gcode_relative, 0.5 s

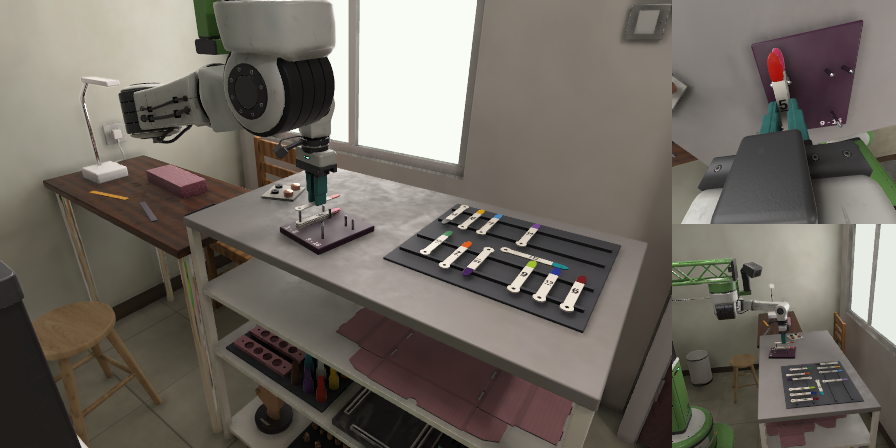R 648 217 924, 1 0 -100, -20 -98 0, 15. Base. Camera -81 -412 1321, 71 56 -44, 61 -79 -1

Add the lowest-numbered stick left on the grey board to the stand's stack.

G91 G1 X0.2 Y0.1 Z-12.2 A0.0 B0.0 C0.0 S10.1
